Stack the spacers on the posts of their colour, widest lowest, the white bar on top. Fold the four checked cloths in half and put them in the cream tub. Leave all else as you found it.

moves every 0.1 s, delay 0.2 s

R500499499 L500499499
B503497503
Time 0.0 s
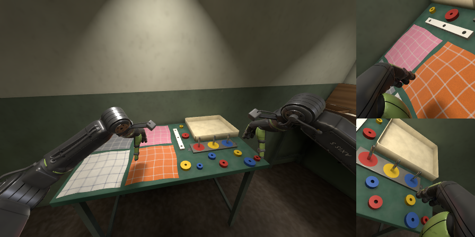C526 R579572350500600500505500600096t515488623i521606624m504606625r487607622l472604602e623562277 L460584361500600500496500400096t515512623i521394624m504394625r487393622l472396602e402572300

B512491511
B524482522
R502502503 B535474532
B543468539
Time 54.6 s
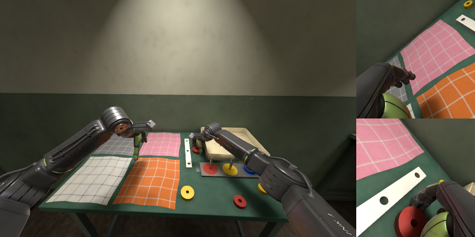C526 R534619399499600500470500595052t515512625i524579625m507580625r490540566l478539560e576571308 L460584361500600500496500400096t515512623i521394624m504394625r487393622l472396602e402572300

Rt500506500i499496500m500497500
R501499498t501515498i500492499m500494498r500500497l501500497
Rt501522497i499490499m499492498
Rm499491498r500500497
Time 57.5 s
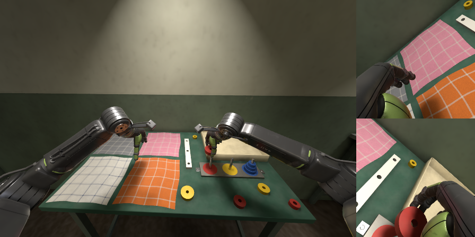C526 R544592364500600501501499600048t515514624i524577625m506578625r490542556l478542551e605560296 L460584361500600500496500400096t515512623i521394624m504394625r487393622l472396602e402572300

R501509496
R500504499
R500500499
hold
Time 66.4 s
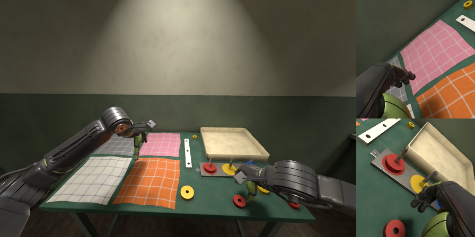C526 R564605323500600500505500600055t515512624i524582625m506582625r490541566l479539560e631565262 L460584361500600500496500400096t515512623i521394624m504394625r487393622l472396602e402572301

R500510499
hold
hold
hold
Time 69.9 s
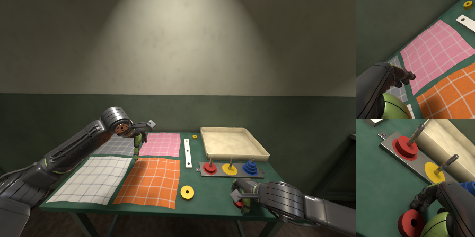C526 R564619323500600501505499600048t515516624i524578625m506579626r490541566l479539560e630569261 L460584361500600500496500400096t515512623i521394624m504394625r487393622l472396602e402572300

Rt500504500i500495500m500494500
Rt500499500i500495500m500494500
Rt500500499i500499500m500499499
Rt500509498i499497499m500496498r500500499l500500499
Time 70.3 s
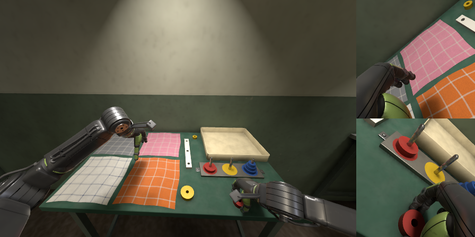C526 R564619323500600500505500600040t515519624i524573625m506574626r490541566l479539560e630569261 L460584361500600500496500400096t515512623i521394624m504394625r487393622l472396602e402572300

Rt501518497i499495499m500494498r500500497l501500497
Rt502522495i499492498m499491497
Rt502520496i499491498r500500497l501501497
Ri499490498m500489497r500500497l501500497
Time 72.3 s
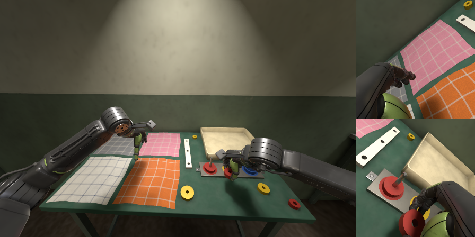C526 R555596342500600500505500600036t515520624i524572625m506572625r490542556l478541551e620564281 L460584361500600500496500400096t515512623i521394624m504394625r487393622l472396602e402572300

R485491528
R485495527
R486499525501499500500
R489503522
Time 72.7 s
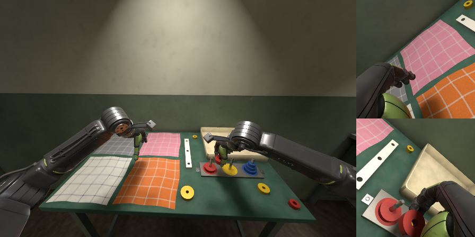C526 R548592354500600499505501600036t515520624i524572625m506572625r490542556l478541551e611562291 L460584361500600500496500400096t515512623i521394624m504394625r487393622l472396602e402572300

R491506517
R495509509
R498510502
R500506500
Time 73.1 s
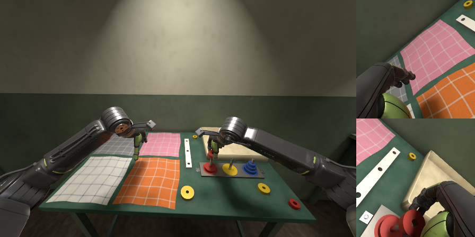C526 R545595362501600500504500600036t515520624i524572625m506572625r490542556l478541551e606563295 L460584361500600500496500400096t515512623i521394624m504394625r487393622l472396602e402572300

hold
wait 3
R501499498
hold
hold
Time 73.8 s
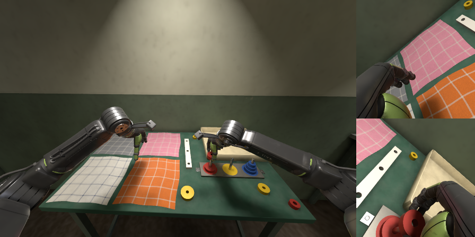C526 R544597362500600500504500600036t515520624i524572625m506572625r490542556l478541551e606564295 L460584361500600500496500400096t515512623i521394624m504394625r487393622l472396602e402572300

Rt500519496r500501499
R500500499
R500501499500501500500
R501503499
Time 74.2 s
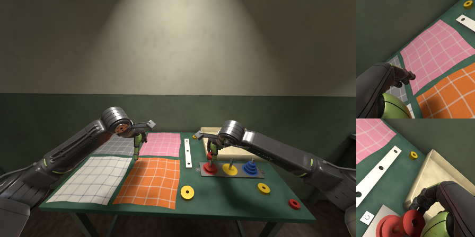C526 R545597362500600500504500600036t514520624i524571625m506572625r490543556l478541551e606564295 L460584361500600500496500400096t515512623i521394624m504394625r487393622l472396602e402572300

R500504499
R500505499
R500505499
R501505499
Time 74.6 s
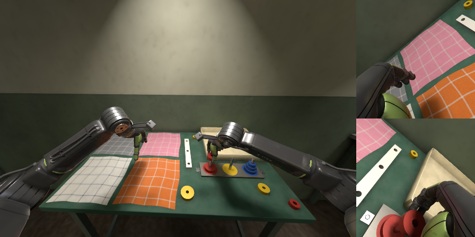C526 R545599362500600500505500600036t514521624i524571625m506572625r490543556l478541551e606565295 L460584361500600500496500400096t515512623i521394624m504394625r487393622l472396602e402572300

R500504499500500501500t503520496
R500504499
R500504499
R500505499
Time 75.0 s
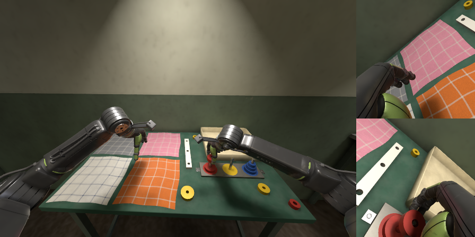C526 R545601362500600500505500600036t515521624i524571625m506572625r490543556l478541551e606567294 L460584361500600500496500400096t515512623i521394624m504394625r487393622l472396602e402572300

R500505499
R500504499
R500504499
R500504499
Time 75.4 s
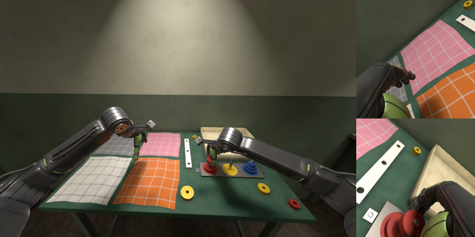C526 R545604362500600500505500600036t515521624i524571625m506572625r490543556l478541551e606568294 L460584361500600500496500400096t515512623i521394624m504394625r487393622l472396602e402572300

R500505499
R500505498
R500505498
R500504499
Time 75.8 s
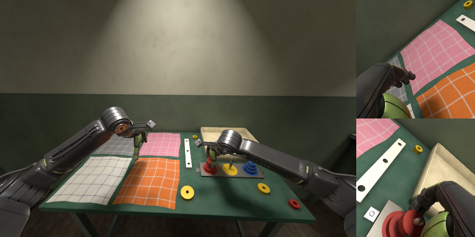C526 R545606362500600500505500600036t515521624i524572625m506572625r490543556l478541551e606569294 L460584361500600500496500400096t515512623i521394624m504394625r487393622l472396602e402572300

R500504499
R500504499
R500505499
R500505499
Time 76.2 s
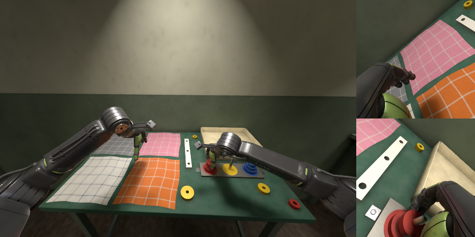C526 R545609362500600500505500600036t515521624i524572625m506572625r490543556l478541551e606570293 L460584361500600500496500400096t515512623i521394624m504394625r487393622l472396602e402572300

R500504499
R500504499
R500505499
R500504499
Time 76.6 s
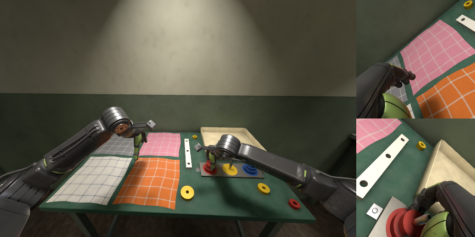C526 R545611362500600500505500600036t515521624i524572625m506572625r490543556l478541551e606571293 L460584361500600500496500400096t515512623i521394624m504394625r487393622l472396602e402572300

R500503499
R500503498
R500499499
hold
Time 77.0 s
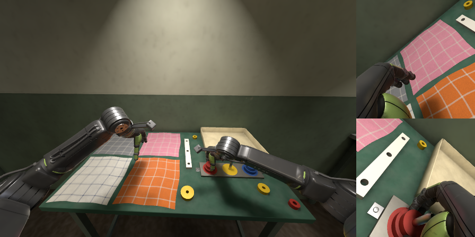C526 R545612362500600501505499600036t515521624i524572625m506572625r490543556l478541551e606572293 L460584361500600500496500400096t515512623i521394624m504394625r487393622l472396602e402572300

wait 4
Rt501517496i499491498m500492498
Rt500507499i500496499m500497499
Rt500499500i500501500m500501500
Rt500497500i500503500m500503500
Rt500495500i500505500m500504500
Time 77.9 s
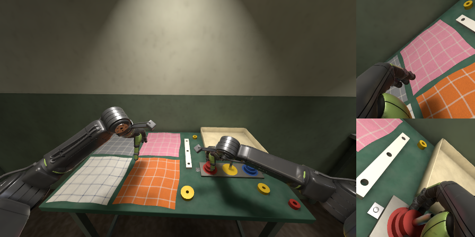C526 R545612362500600500505500600038t515520624i524572625m506573625r490543556l478541551e606571293 L460584361500600500496500400096t515512623i521394624m504394625r487393622l472396602e402572300

Rt500492500i500509500m500509500r500499504l500500502
Rm500510500r500499503l500499503
Rt500496500i500504500m500507500r500498507l501498506
Ri500501500m500501500r500499504
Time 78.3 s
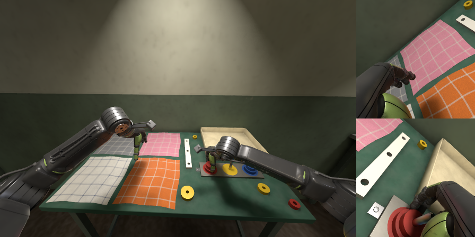C526 R545612362500600500505500600054t515512624i524581625m506581625r490542558l478541553e606571293 L460584361500600500496500400096t515512623i521394624m504394625r487393622l472396602e402572300

Rl500500503
R500498499m500498500r500500502l500500502
R500492499r500500502
R500483499r500500502l501499502
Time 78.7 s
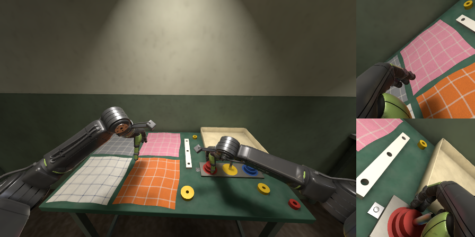C526 R545612362500600500505500600056t515511624i524582625m506583625r490541563l478540557e606571293 L460584361500600500496500400096t515512623i521394624m504394625r487393622l472396602e402572300

R500474499r500500502
R500470499t500501500
R500471499
R500475499500499499500r500500501
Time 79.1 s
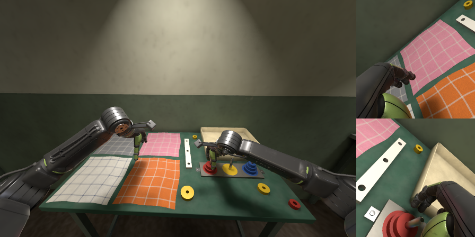C526 R545603362500600500505500600056t515511624i524582625m506582625r490541565l479539559e606567294 L460584361500600500496500400096t515512623i521394624m504394625r487393622l472396602e402572300

R500484499
hold
hold
R507499496t500504500i500496500m500497500
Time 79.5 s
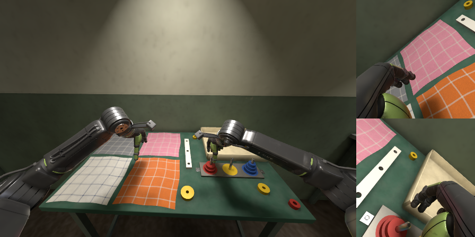C526 R545596362500600500504500600055t515512624i524582625m506582625r490540566l479539559e606564295 L460584361500600500496500400096t515512623i521394624m504394625r487393622l472396602e402572300

R513499493t500505500i500495500m500495500
R519498490i500495500
R522498488i500499500m500499500
R525498487t501508499i500496500m500496499r500500499l500500499
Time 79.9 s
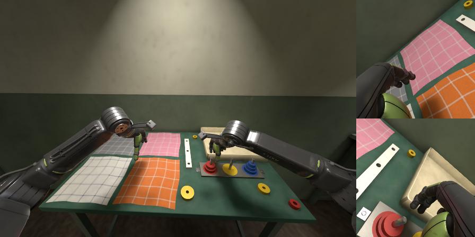C526 R549596360500600500504500600047t515516624i524577625m506578625r490540566l479539559e610564291 L460584361500600500496500400096t515512623i521394624m504394625r487393622l472396602e402572300

R527498486t500503500i500498500m500498500r500499500l500501500
R530498484t501510498i499494499m500494499r500500498l500501499
R533497483t500497500i500501500m500500501r500500501l500500501
R535497482
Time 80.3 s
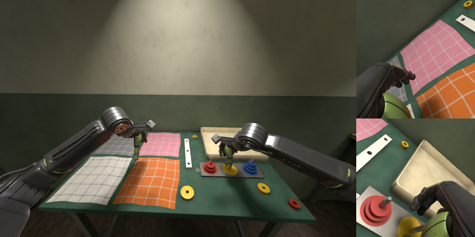C526 R561596354500600500504500600038t515521624i524574625m506575625r490540565l479539559e619563282 L460584361500600500496500400096t515512623i521394624m504394625r487393622l472396602e402572300

R536497482r500500501
R537498481
R538498480
R538497480
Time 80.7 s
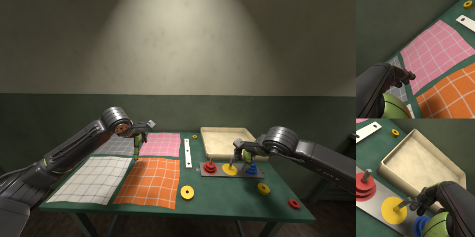C526 R577595346500600500504500600042t515518624i524575625m506575626r490540566l479539560e628562268 L460584361500600500496500400096t515512623i521394624m504394625r487393622l472396602e402572300

R538497480
R538499479499501500500
R537500478
R535502477
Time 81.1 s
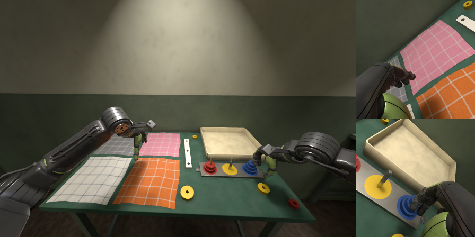C526 R593595337500600500504500600042t515518624i524575625m506575626r490540566l479539560e634559251 L460584361500600500496500400096t515512623i521394624m504394625r487393622l472396602e401572300

R532505477
R529508477
R526512477
R521516480
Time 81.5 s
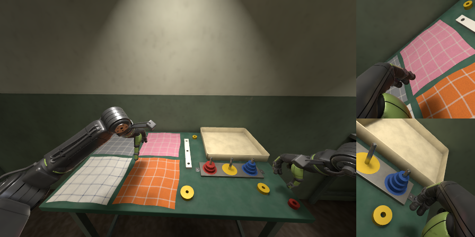C526 R608597328500600500505500600042t515518624i524575625m506575626r490540566l479539560e636556234 L460584361500600500496500400096t515512623i521394624m504394625r487393622l472396602e401572301

R516520484
R511521489
R507521493500500500500
R502520497
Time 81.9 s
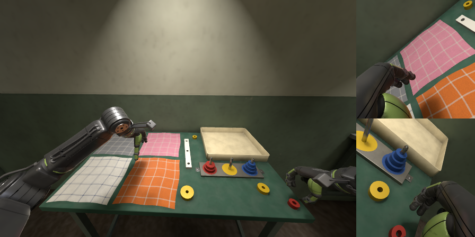C526 R615606321500600500505500600042t515518624i524575625m506575626r490540566l479539560e636552224 L460584361500600500496500400096t515512623i521394624m504394625r487393622l472396602e401572301

R500515499
R499508499
hold
R499499499
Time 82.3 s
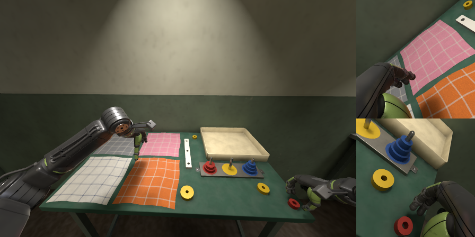C526 R616613320500600500505500600042t515518624i524575625m506575626r490540566l479539560e636552224 L460584361500600500496500400096t515512623i521394624m504394625r487393622l472396602e401572301

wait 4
R498498500
hold
hold
hold
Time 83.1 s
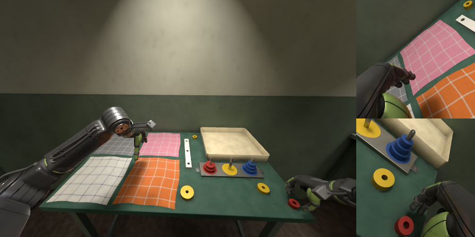C526 R616613320500600500505500600042t515518624i524575625m506575626r490540566l479539560e636552224 L460584361500600500496500400096t515512623i521394624m504394625r487393622l472396602e402572301

R499500499
R499503500
R499504500
R500504499
R500505499501499500500
R499505499
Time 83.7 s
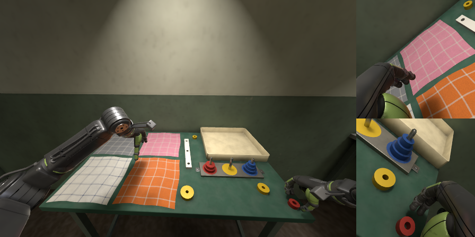C526 R616614320500600500505500600042t515518624i524575625m506575626r490540566l479539560e636552224 L460584361500600500496500400096t515512623i521394624m504394625r487393622l472396602e401572301

R499504499500500500500
R499504500
R499504500
R499504499
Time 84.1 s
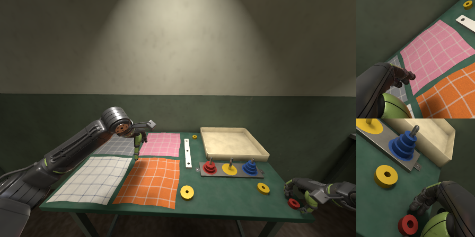C526 R616617320500600500504500600042t515518624i524575625m506575626r490540566l479539560e636553225 L460584361500600500496500400096t515512623i521394624m504394625r487393622l472396602e401572301

R499505499
R499505499
R499503499
R499498499m500501500
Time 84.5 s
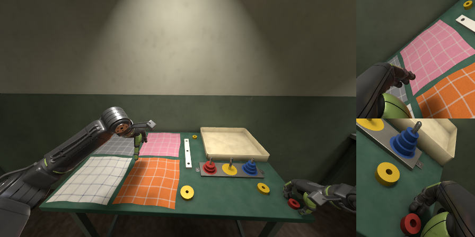C526 R616619321500600500504500600042t515518624i524575625m506575625r490540566l479539560e636553225 L460584361500600500496500400096t515512623i521394624m504394625r487393622l472396602e401572301

Rm501502500
hold
hold
hold
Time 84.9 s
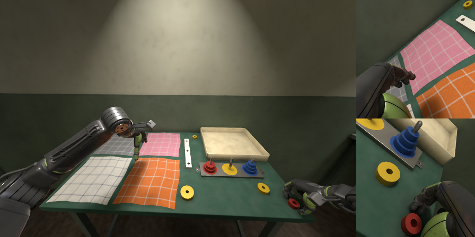C526 R616619321500600500504500600043t515518624i524576625m507576625r490540566l479539560e636553225 L460584361500600500496500400096t515512623i521394624m504394625r487393622l472396602e401572301

Rm499500500
Rt500505500i500495500m499495500
Rm500495500
R499498499i500495500m500495500
Rt500503500i500495500m500495500
Rt500503500i500495500m500495500
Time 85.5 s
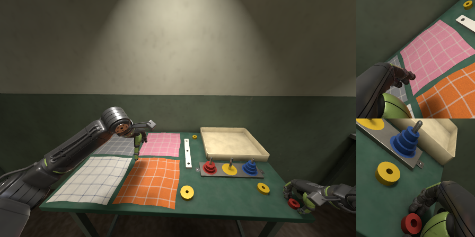C526 R616619320500600500504500600034t515522624i524571625m506572625r490540566l479539560e636553225 L460584361500600500496500400096t515512623i521394624m504394625r487393622l472396602e401572301

Ri500495500m500495500
Rt500503500i500495500m500495500
Rt500498500i500501500m500495500
Rt500503500i500498500m500499500
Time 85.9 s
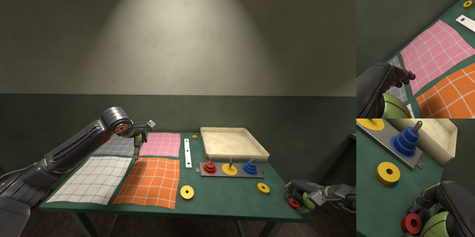C526 R616619320500600500504500600028t515523624i524566626m506566625r490540566l479539560e636553225 L460584361500600500496500400096t515512623i521394624m504394625r487393622l472396602e402572301

Rt501511498i499495498m500497498r500500498l500500498
Rt501516497i499492498m500496498r500500497l501500497
Rt501512497i499494498m500496498r500500497
Rt501513497i499493498m500495498r500500497l501501497
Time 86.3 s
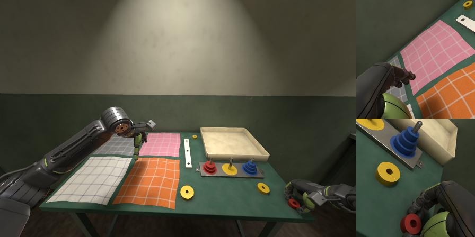C526 R616619320500600500504500600025t515525624i524565625m506565625r490540564l479539558e636553225 L460584361500600500496500400096t515512623i521394624m504394625r487393622l472396602e401572301

Rr500500497
Rr500500497l501500498
Rr500500497l500500498
hold
R499496499r500501497l500500498
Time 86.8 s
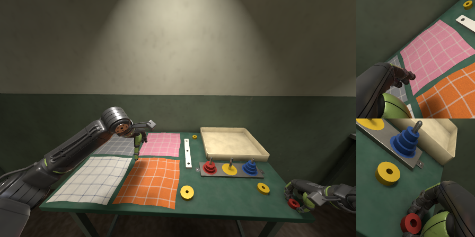C526 R616619320500600500504500600025t515525624i524565625m506565625r490540560l479540554e636553225 L460584361500600500496500400096t515512623i521394624m504394625r487393622l472396602e401572301

R499491499
R499485499l500501498
R499481499
R499478499r499501499
